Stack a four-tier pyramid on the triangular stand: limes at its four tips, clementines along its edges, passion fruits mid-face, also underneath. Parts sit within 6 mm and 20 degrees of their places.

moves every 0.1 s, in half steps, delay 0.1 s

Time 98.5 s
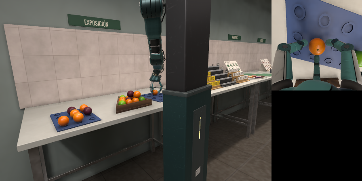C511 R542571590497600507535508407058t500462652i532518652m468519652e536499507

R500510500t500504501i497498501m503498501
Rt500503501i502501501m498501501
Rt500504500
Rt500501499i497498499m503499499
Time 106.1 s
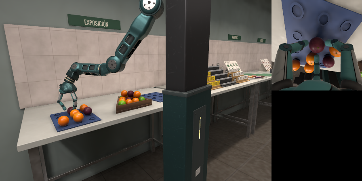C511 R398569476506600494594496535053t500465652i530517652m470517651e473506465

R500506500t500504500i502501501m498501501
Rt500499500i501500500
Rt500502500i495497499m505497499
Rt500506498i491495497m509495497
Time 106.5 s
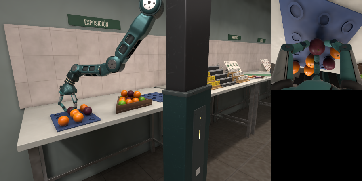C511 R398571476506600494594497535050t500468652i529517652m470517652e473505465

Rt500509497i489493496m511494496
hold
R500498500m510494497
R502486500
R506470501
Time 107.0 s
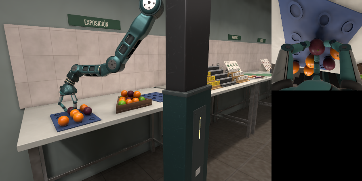C511 R398571476506600494594497535046t500470652i527516652m472516651e473506465

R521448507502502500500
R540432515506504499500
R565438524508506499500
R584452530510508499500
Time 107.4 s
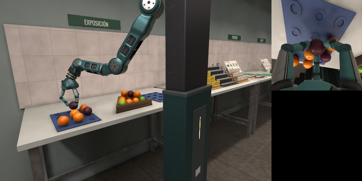C511 R402561478505600496594496534045t500470652i527516652m472516652e478509464

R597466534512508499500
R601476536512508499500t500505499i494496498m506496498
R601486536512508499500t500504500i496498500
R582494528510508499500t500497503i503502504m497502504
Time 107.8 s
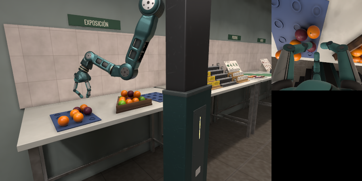C511 R422552485505600504596494528026t500477649i518510648m482511649e492517462

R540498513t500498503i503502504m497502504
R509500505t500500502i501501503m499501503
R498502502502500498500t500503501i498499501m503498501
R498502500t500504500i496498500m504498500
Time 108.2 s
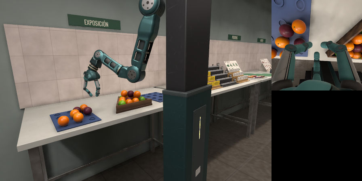C511 R433551489505600508597493524029t500477652i519511652m480512652e500520460

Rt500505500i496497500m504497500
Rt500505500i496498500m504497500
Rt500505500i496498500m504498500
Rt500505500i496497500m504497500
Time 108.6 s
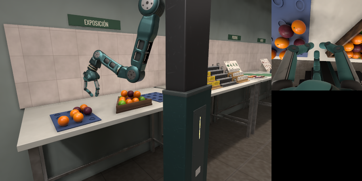C511 R433552489506599509597492524018t500483652i515509653m485509653e500520460

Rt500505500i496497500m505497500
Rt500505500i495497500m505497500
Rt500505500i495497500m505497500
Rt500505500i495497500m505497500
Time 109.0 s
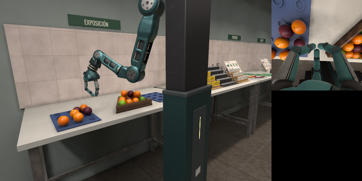C511 R433552489506599509597492524006t500489652i510506653m490506653e500520460

R494502499502498500500t500493500i506503500m494503500
R483508496501496496500t500486499i512507499m489507499
R462516489505490491500t500482499i516509499m484509499
R439522479508484487500t500482500i517510500m483510500
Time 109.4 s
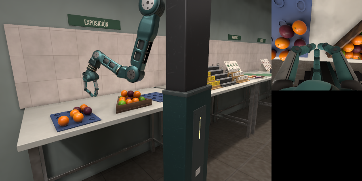C511 R431552488507599510596491525012t500484652i512507652m488507652e498519460

R423526467512478484500t500483500i516509500m484509500
R420524458514474482500
R425518451516474482500t500495500
R435514448516474484500
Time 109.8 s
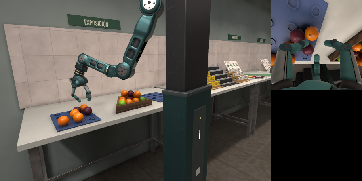C511 R416558482517597520589477538055t500463652i531518652m469518652e484514459

R450510452513476488500
R465504464509482493500
R481502480506490497500
R495500493
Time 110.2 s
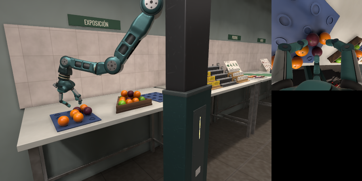C511 R405560472522592533579463550059t500462652i533519652m467519652e472506454

hold
hold
hold
R500512502
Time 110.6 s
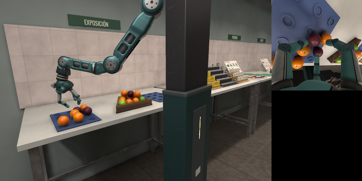C511 R404560472522591534578463550059t500462652i533519652m467519652e471506453

R503524506
R505536507
R505542507t500502500i498499500m502499500
R505536507i497498500m503498500
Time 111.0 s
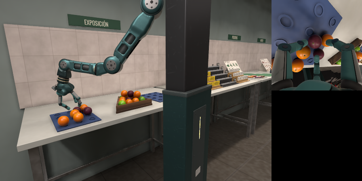C511 R405564472522591534578463550059t500462652i533519652m467519652e472506454

R503528506t500506499i492496498m508496498
R500518504t500504500i497498500m503498500
R500510502t500504501i497498501m503498501
Rt500503501i501501501m498501501
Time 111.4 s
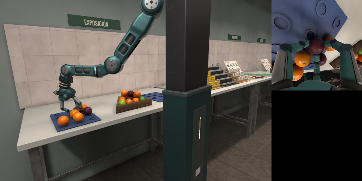C511 R405571474522591534578463550048t500467652i528516651m472516651e472506454

Rt500501500i501501500
Rt500502499i496498499m504497499
Rt500505498i491495497m509495497
Rt500508497i488493496m512493496
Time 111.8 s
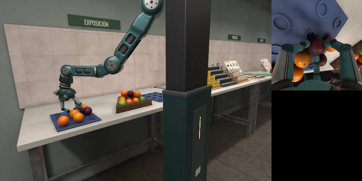C511 R405571474521591534578463550047t500469652i528516652m472516652e472507454

hold
R500498500i490494497m510494497
R496484500t500507498
R494466503
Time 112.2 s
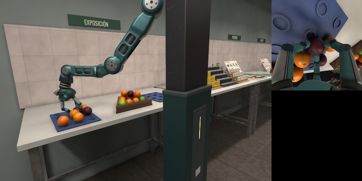C511 R405571474522591534578463550045t500470652i527515652m473515652e472507454

R497438506498504502500
R505416509499508504500
R531410518497512506500
R560418527495514509500
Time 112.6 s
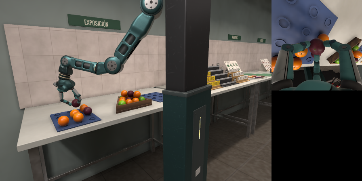C511 R406556475520592532581466548044t500470652i527515652m473515652e472507455

R583438534495516511500
R595460539495518511500
R604480541495518511500
R606494543497518510500
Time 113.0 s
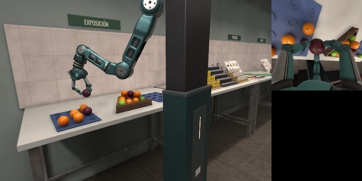C511 R424544483515595526589475539044t500470652i527515652m473515652e485514458

R604504541497518508500
R604508541495518509500
R604514541495518511500
R604518542495518511500
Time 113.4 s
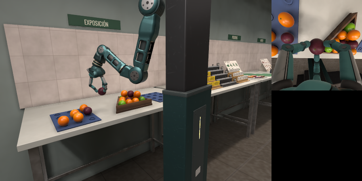C511 R446545492510597521595485527044t500470652i527515652m473515652e504521458

R604520541495516511500i491493496m509494496
R604522542497516510500i491493496m509494496
R600526542497516508500i491493496m509494496
R598528540497514508500i491493497m509494497
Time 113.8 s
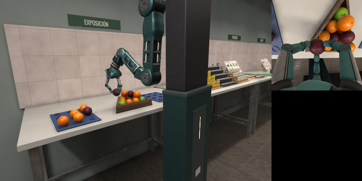C511 R469550501503598517599494515044t500470652i527515652m474515652e520524451

R587526536499510504500i491493497m509494497
R572524531i491493497m509494497
R551520524500502500500i491493496m509493496
R532514516i491493496m509493496
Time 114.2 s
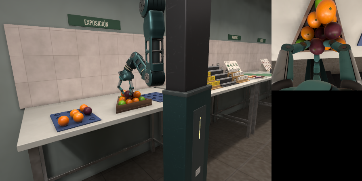C511 R487555508500599516600498509044t500470652i527515652m473515652e525524444

R515512510i491493496m509493496
R507510505t500505499i493495498m506495498
Rt500502499i498498499m502498499
Rt500499500i501500500m499500500
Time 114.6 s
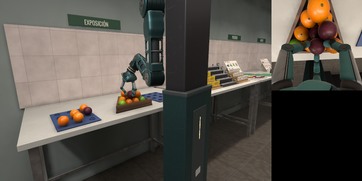C511 R490558510500599516600498509044t500470652i527515652m473515652e525524444

Rt500499500i501501500m499501500
Rt500498500i501501500m499501500
hold
hold
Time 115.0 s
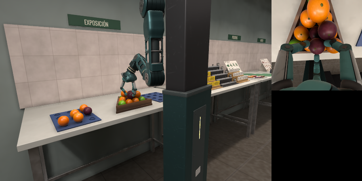C511 R490558510500599516600498509048t500468652i529516652m472516652e525524444

hold
R498488498
R491476493t500498500i502501500m498501500
R469466480t500495500i504502500m496502500
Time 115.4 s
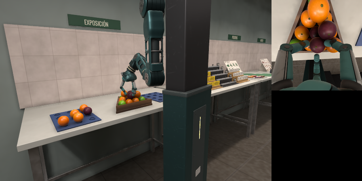C511 R489556510500599516600498509049t500467652i529517652m471517652e525524444

R446464468498500500500m496502500
R426474459494500501500
R415490452492500501500t500498500m498501500
R411502449492500501500i501501500
